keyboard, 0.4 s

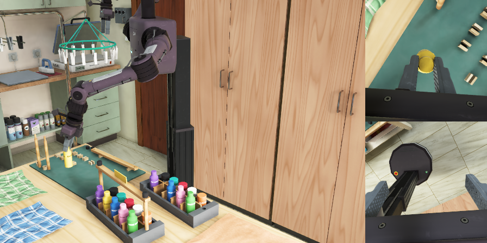R -436 262 2199, -9 99 -10, -39 6 92, 110. L -511 685 1546, -33 94 7, 22 0 97, 21. Base. Camera 827, 0 34 94, 100 0 0

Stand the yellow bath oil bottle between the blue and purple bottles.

L> d51 r13 s27 q17 x3
